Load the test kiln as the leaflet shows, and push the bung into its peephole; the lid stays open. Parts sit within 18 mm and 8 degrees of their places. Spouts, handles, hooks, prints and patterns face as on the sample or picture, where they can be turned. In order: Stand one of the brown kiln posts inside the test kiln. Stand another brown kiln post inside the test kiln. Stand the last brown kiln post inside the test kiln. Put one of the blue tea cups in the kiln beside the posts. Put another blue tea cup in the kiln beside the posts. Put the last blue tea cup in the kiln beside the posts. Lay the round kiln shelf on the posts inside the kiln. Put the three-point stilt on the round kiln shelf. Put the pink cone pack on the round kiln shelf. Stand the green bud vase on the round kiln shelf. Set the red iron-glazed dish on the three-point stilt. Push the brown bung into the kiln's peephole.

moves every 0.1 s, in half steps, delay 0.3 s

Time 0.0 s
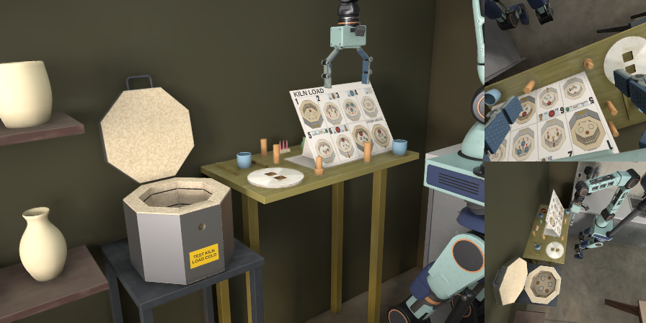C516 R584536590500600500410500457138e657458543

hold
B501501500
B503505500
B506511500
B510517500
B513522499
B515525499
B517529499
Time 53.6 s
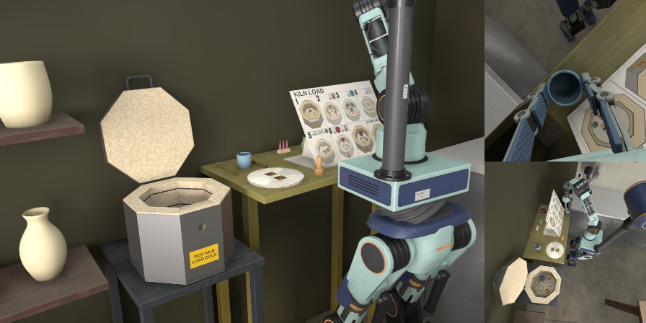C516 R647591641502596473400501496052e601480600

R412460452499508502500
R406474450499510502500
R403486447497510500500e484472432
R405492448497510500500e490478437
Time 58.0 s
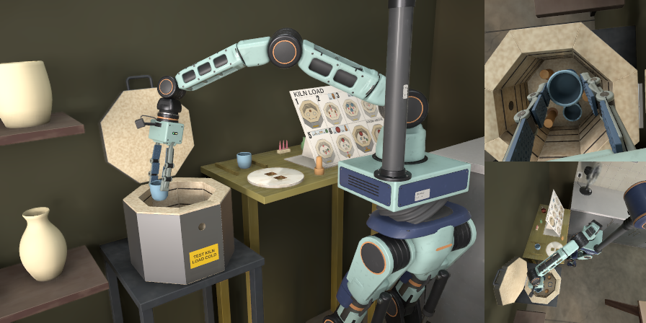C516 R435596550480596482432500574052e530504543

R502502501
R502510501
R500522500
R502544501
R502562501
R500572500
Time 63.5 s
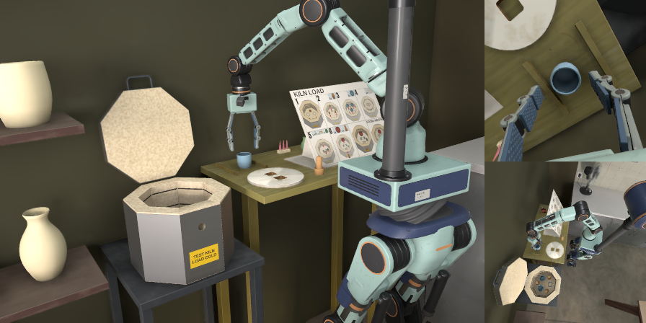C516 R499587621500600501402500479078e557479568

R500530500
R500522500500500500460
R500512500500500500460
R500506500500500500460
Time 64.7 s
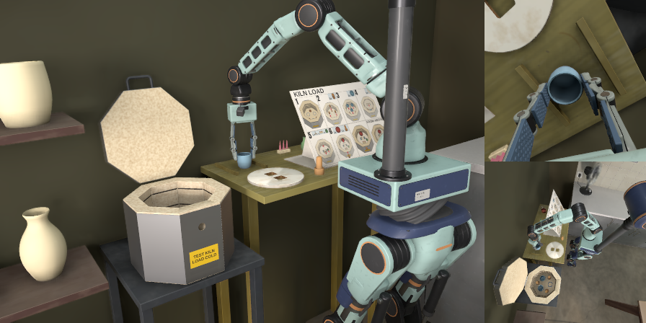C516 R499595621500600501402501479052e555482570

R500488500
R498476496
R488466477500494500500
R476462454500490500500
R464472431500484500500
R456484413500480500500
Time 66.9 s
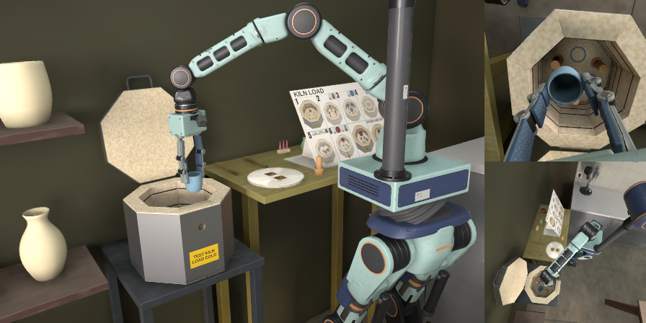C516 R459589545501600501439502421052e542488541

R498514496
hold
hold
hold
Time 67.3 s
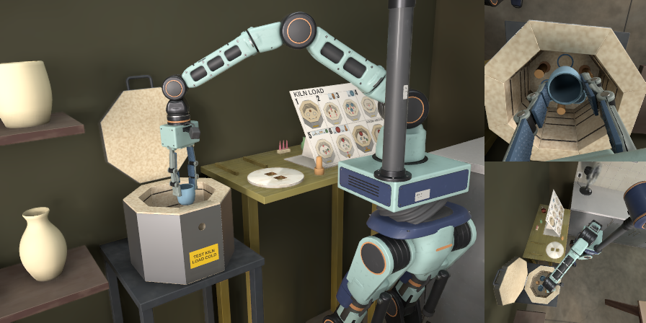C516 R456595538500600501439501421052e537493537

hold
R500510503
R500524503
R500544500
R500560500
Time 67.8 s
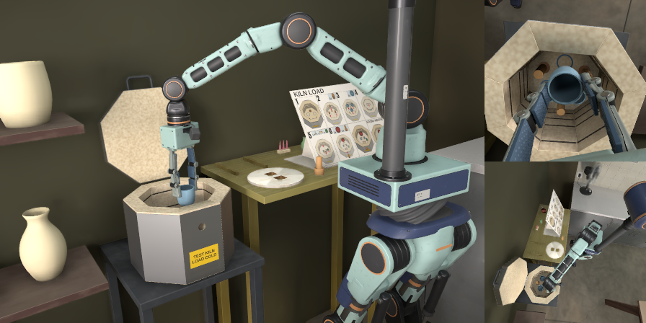C516 R455596538500600501439501421052e537494537

R500574500
R500576500
R503576500
R502572501
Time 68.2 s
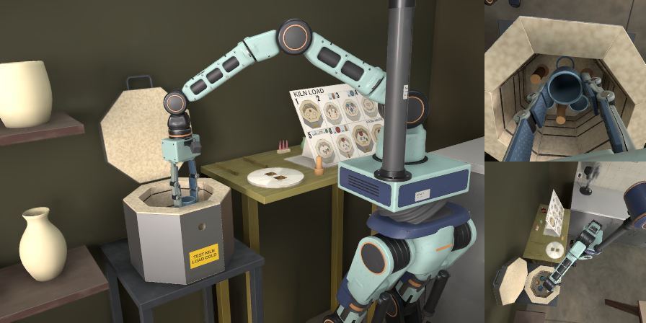C516 R455607538500600501439501421052e534497537

R500560500
R498550499
R500542500
R500536500
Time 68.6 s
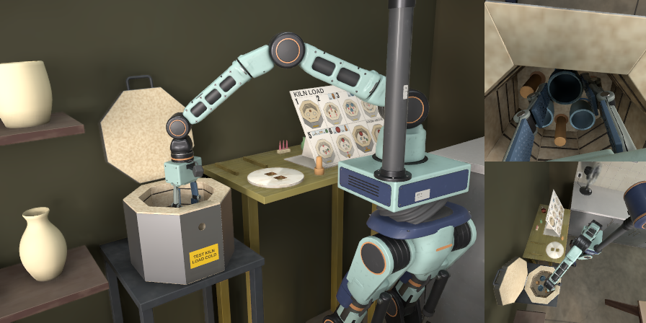C516 R456623538500600501439501421052e530505537

R500524500
R500516500500502500510
hold
hold
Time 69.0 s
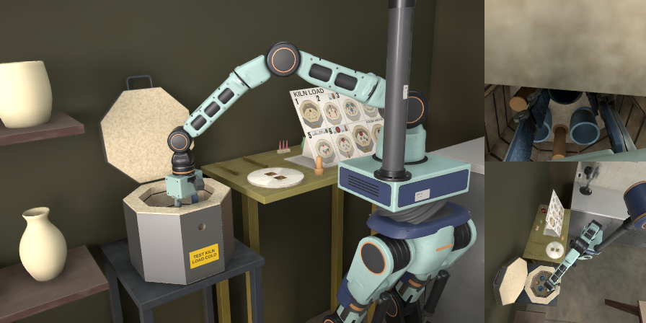C516 R455632538500600501439501420052e527511537

hold
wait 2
R500488500
R500470500
R500442500
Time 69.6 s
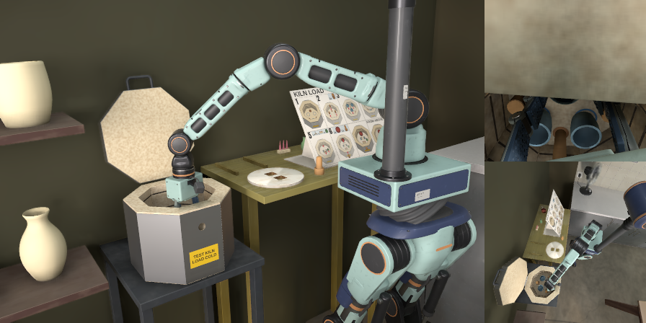C516 R455633538500600501439501421063e527512537

R500422500
R500414500501498498500
R502412501501496498500
R509412505500488500500
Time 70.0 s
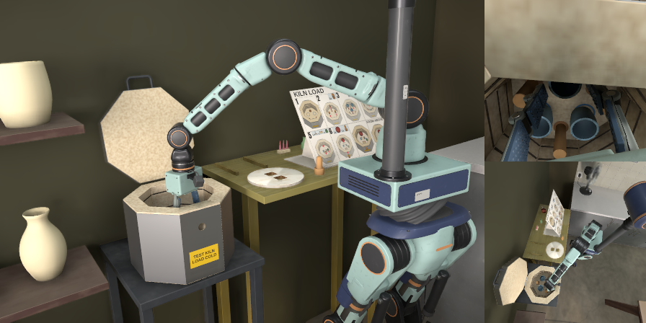C516 R455626538500600501439501421063e528508537

R518414513500478500471
R535424524500470500500
R551436535500466497500
R559454542500464497500
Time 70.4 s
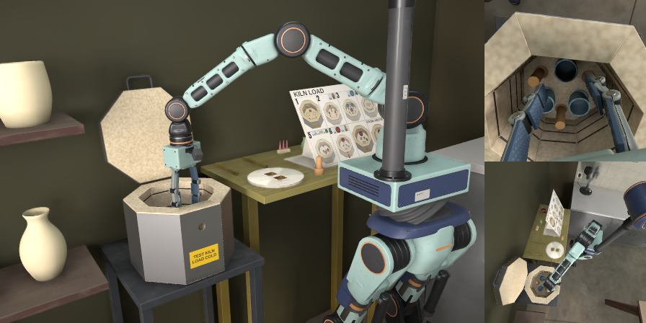C516 R456607538500600501442501419063e534497538

R560468543500462500500e550450521
R562478542500462500500e549456520
R562484542500462497500e543462523
R560492543500462497500
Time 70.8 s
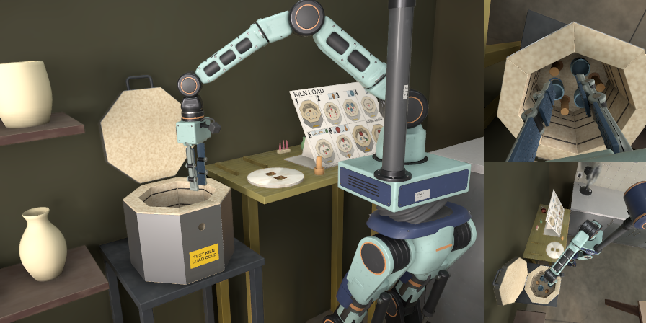C516 R466593545500600501464501407033e545485543

R559496542501464498500
R560496540501464498500
R560498540500464497500
R560500543498464499500
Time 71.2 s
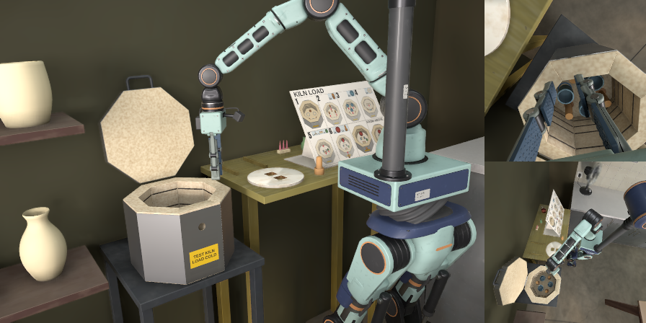C516 R480590554500600501492501400034e555475548

R563500546500462500500
R569500548501462498500
R574502549500464497500
R579504556500466497500
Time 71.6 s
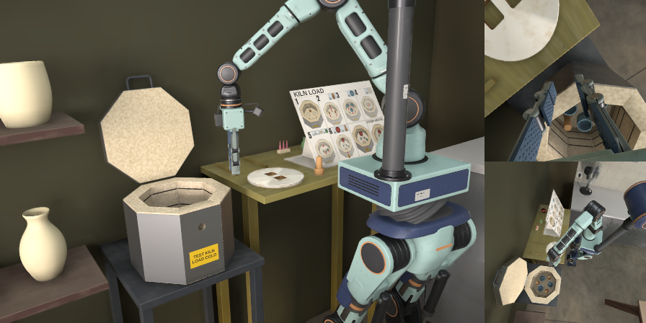C516 R493589563500600501519501402034e564470553

R583506560500470500500
R575512553500480500500
R568516547
R547520532
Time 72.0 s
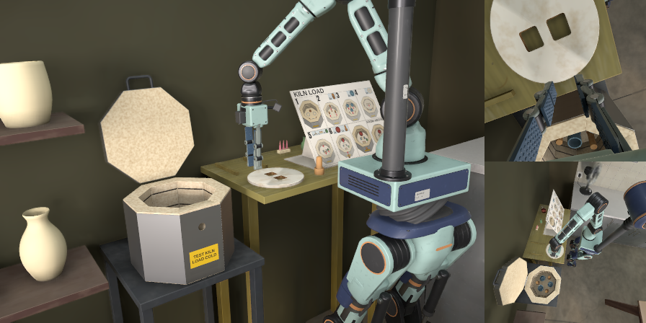C516 R509590575501600501545500411034e575465556

R524520515501500498500
hold
R499504502
hold
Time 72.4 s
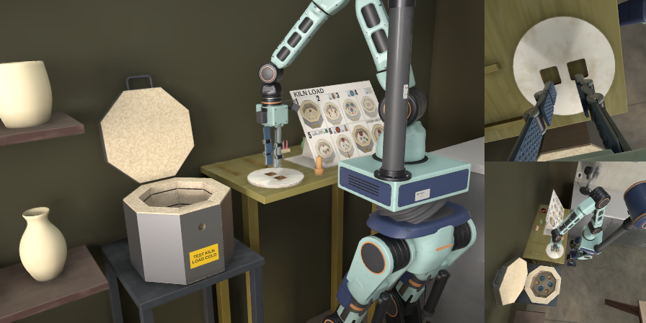C516 R523593584500600500553500415034e582463559

R500500500
R500502500
R500508500
R500518500500498500500
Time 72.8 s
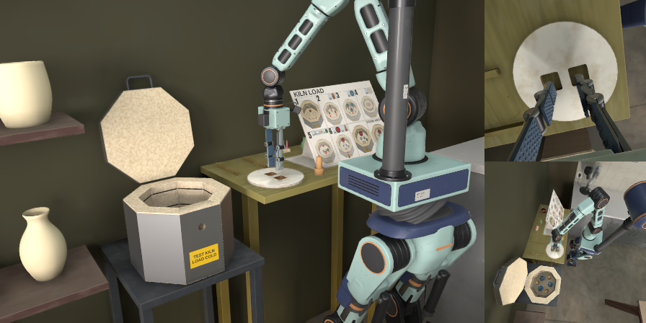C516 R524595585501600501553500415034e581463559

R500528500
R500532500
R500530500
R500522500500500500466
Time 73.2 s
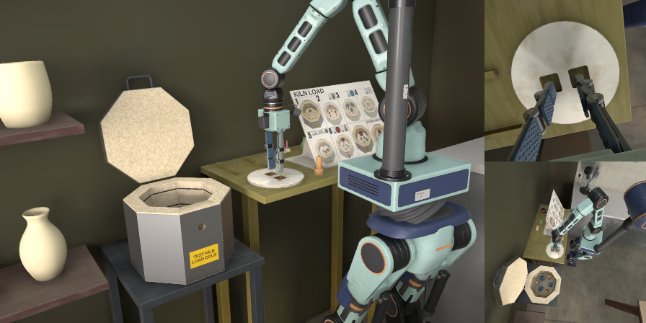C516 R524597585501600501554500416034e580464560

R500512500
R500506500
hold
hold
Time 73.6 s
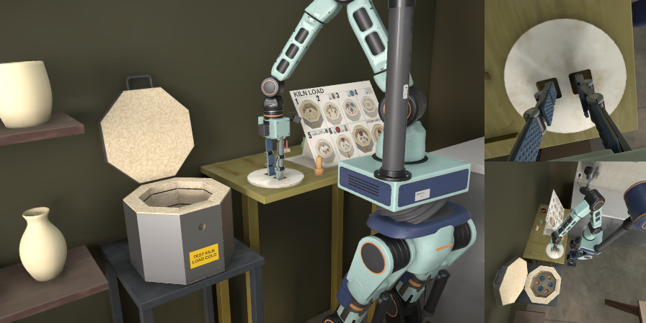C516 R524603585501600501554500416030e576466562

hold
hold
R500490500
R498476499500502500500
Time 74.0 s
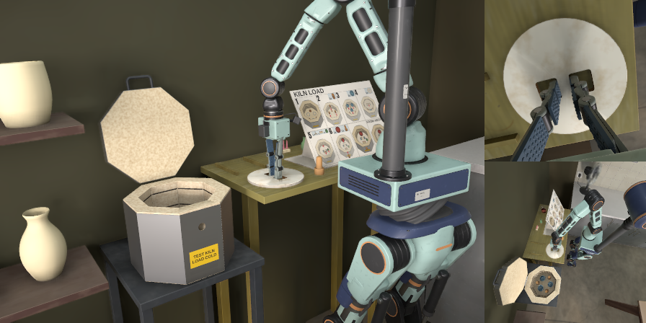C516 R524604585501600501554500416018e575466563

R485458496499510502500
R471450488499520502500
R453452478502528501500
R442464472503532500500
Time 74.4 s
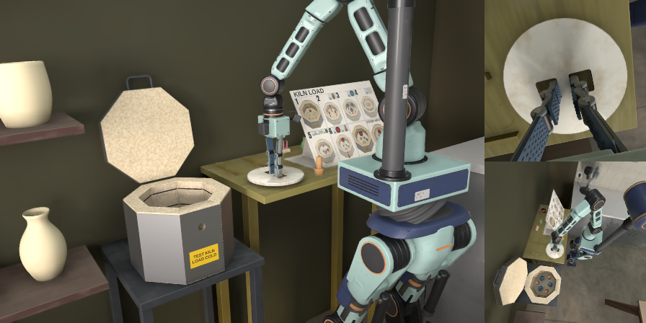C516 R524601585501600500553500415017e577466562

R439476473500534500500
R444486476499536502500
R448490477500536503500
R451490474499536502500e469512484
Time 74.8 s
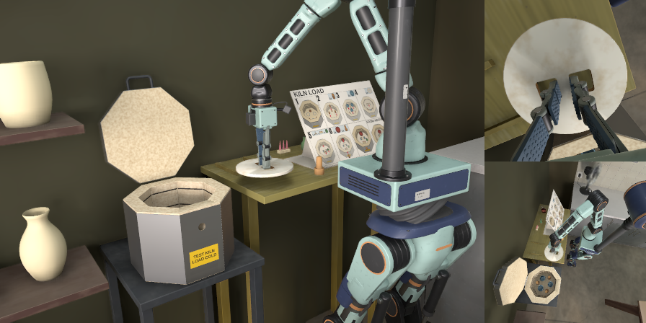C516 R513592580501600501533501405017e576465558

R451492477500534500500
R454494480500534500500
R454494480500536503500
R456494478500536503500
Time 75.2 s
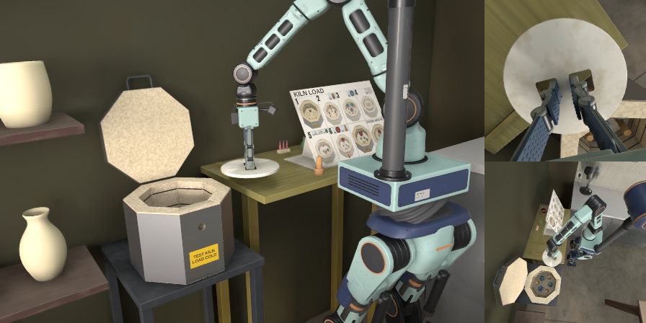C516 R502591575501600500505500400017e569468556

R454494477500536500500
R454494480500534500500
R454496480500534500500
R453496478500536503500
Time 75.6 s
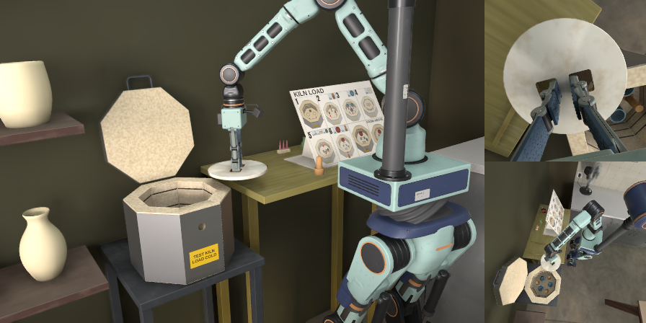C516 R492591570501600500478500403017e563471553

R454496477500534503500
R454494477500534500500
R448494477500536500500
R445498475500536503500
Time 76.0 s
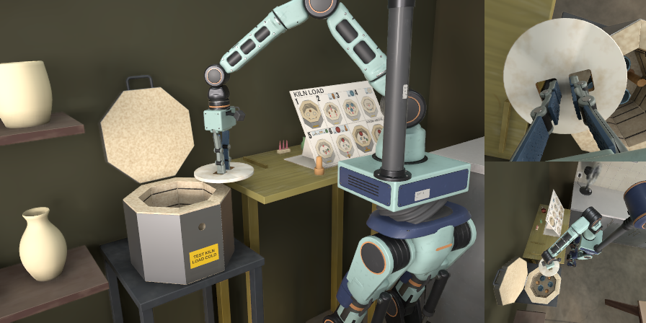C516 R481591566501600500452501412017e556475550

R442498472500536503500
R439498473500534500500
R435500471500530500500
R432502469500528503500
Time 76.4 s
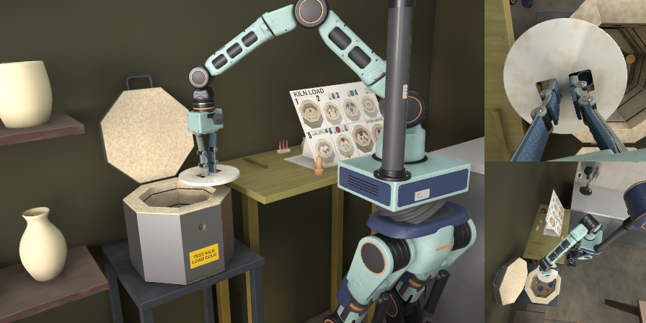C516 R470591560501600500430501428017e548481547

R433506467500516503500
R436510470
R457514482500500503500
R478514492
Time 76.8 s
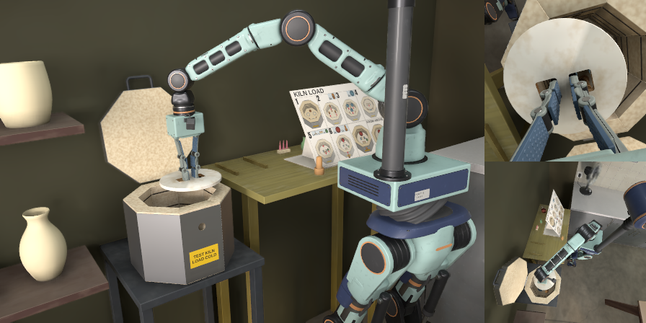C516 R456592554501600500416501446017e539491543

R493506496
hold
R501494498500500500500
hold
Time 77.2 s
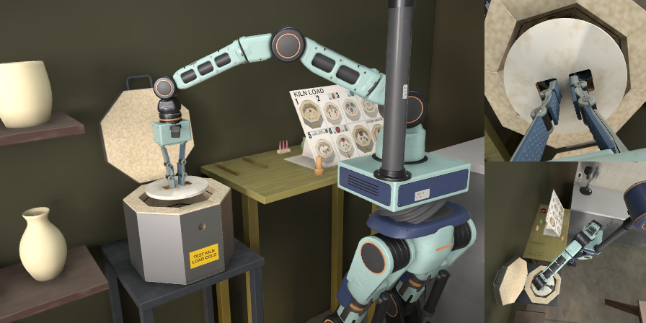C516 R448596550500600501416500446017e532502541

R502496501
R502506501
R502520501
R502536501
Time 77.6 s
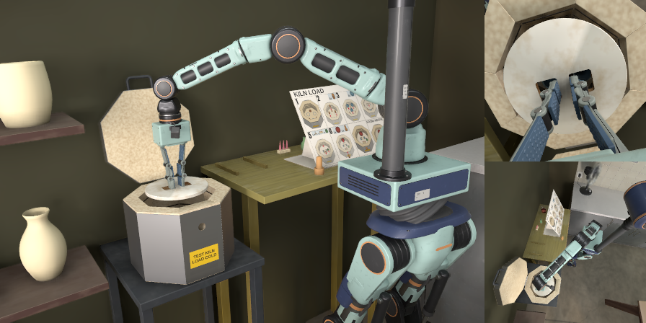C516 R447596550500600501416500446017e532502541

R502546501
R502550501
R500548500
R500548500
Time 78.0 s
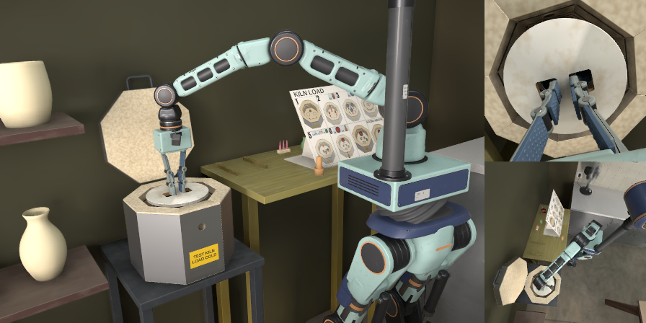C516 R448603550500600501416501446017e530504541

R500548500
R502542501
R502534501
R503522500
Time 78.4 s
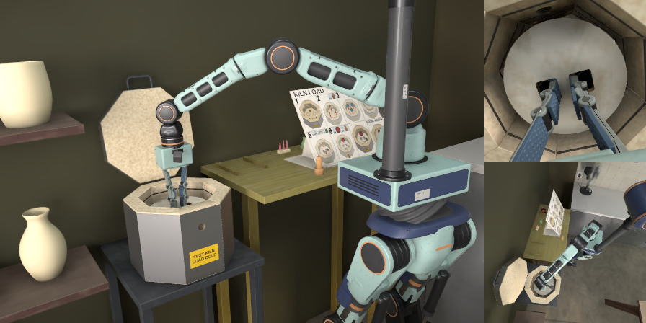C516 R447615550500600501416501446017e528509542

R501516498500500500512
R500506500
hold
hold
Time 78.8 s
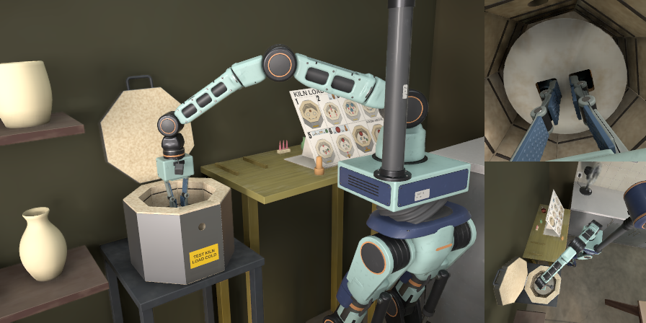C516 R447622550500600501416500446018e526513542

hold
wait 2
R500488500
R500470500
R500440500
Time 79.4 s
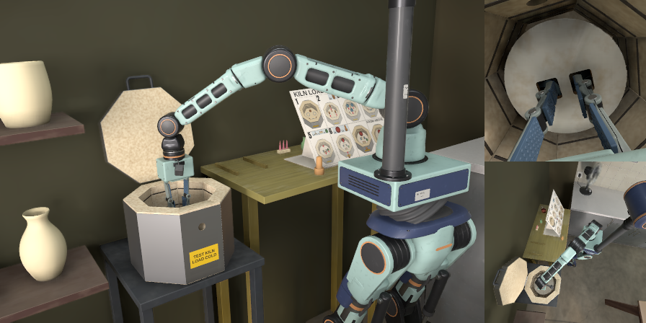C516 R447623550500600501416500446030e526514542

R502416501
R503398503
R506392508
R513392516
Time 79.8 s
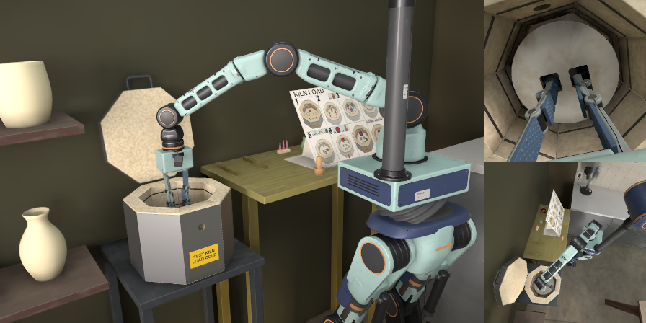C516 R447614550500600501416500446030e527510542

R521394525
R532402537
R540414549
R551428564
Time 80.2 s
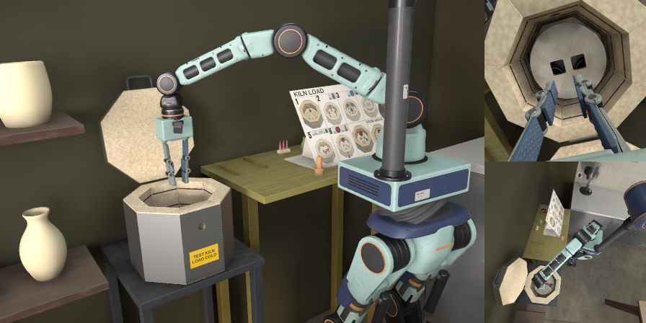C516 R450590553500600501416500446030e533499543

R560444574
R565464581
R567478585e542464522
R570490588
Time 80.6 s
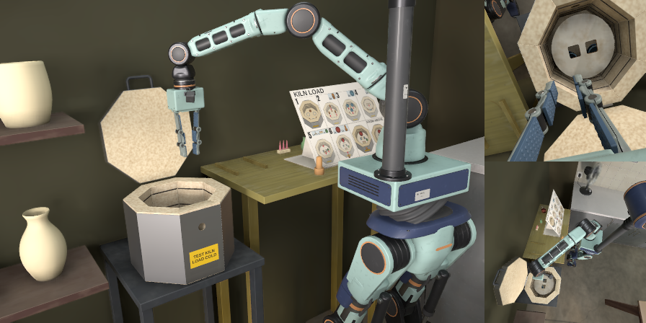C516 R460573565500600500416500446030e543487547

R570498588
R568500586
R570500588
R571500586
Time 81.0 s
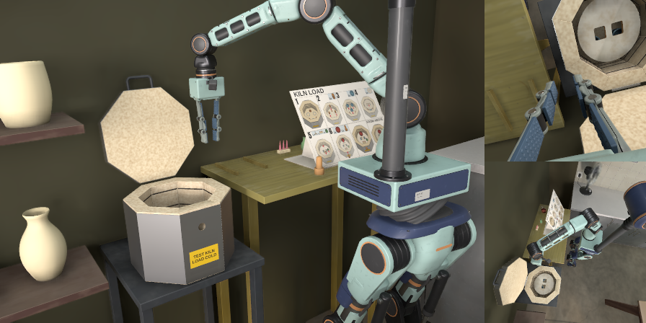C516 R475568583500600500416500446030e553478552

R570500585
R573500587
R572500585
R574498583
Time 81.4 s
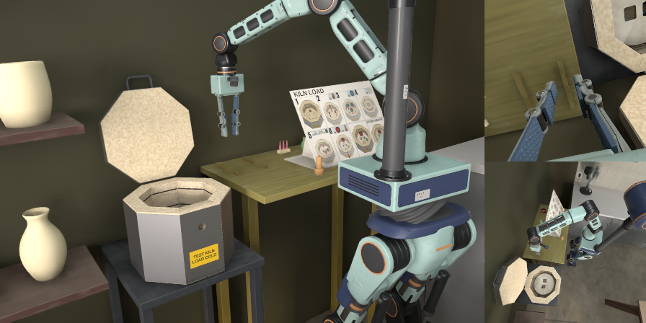C516 R490568602500600500416500446030e561473558

R572500582
R574500583
R577500583501502498500
R576500580501504498500
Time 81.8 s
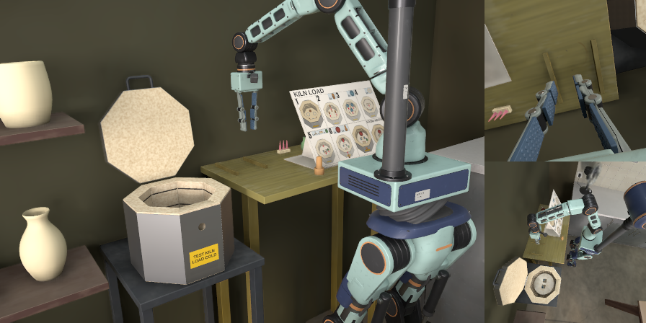C516 R506568620500600500416500446030e568471565

R578500581503506500500
R576500580504508501500
R578498579507512501500
R579498577509516502500
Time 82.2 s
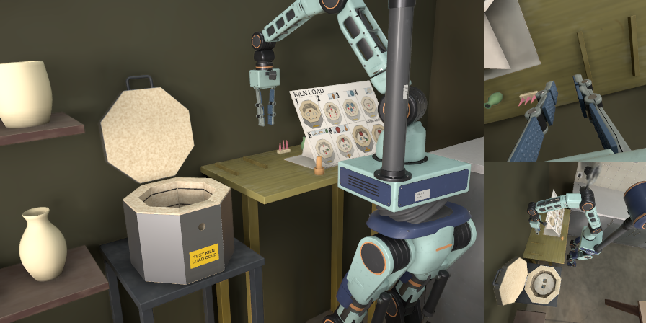C516 R523568638500600500415500448030e572471571

R579500577509516502500e513504519
R580500578510518501500
R580500575510520501500
R585500577512520502500
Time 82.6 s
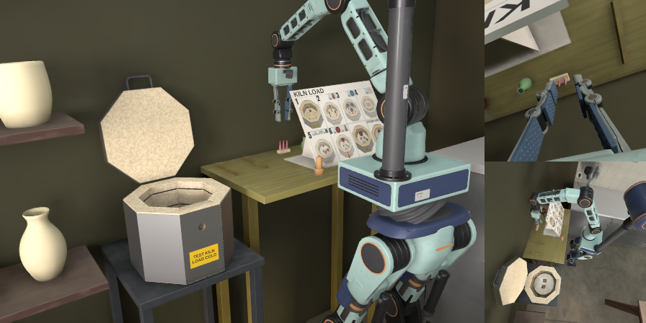C516 R540568656499600505410501457030e577471577

R585500577512520502500
R583500575510522503500
R583500575510522503500
R586500575512520502500
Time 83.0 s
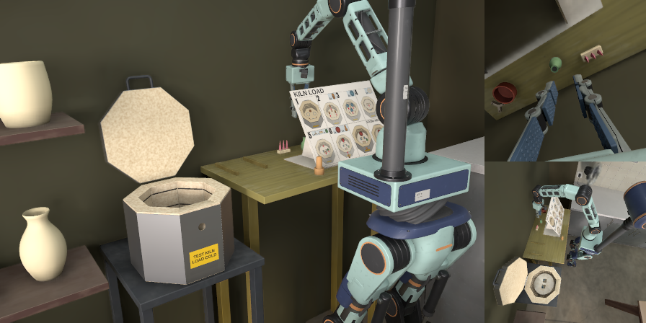C516 R558568672499599512405502470030e580473582

R584498574512518502500
R584498574512518502500
R586502575509518502500
R583510575509516502500
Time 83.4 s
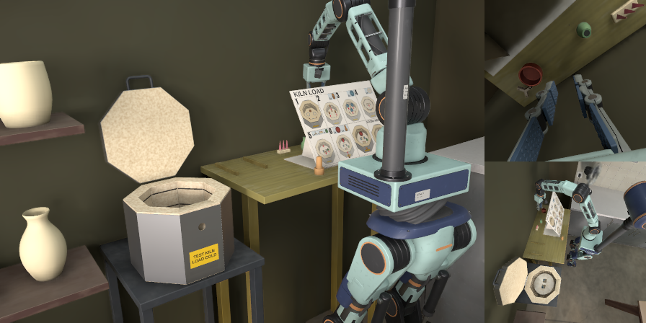C516 R577568688499598520401502485030e585476590

R581524571507514501500
R566550558506510500500
R554574548504506501500
R534588531
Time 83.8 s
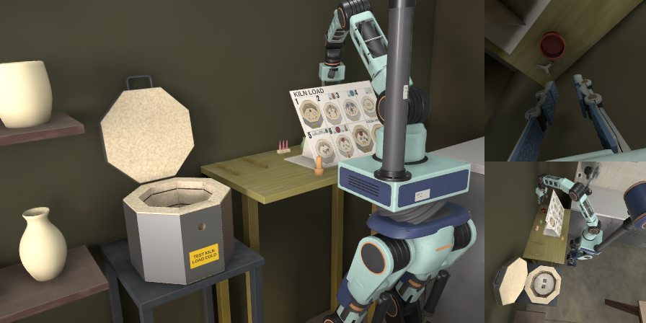C516 R595569704500597525400501498030e590482600

R518586515503500500500
R505566507
R499540502
R498520499
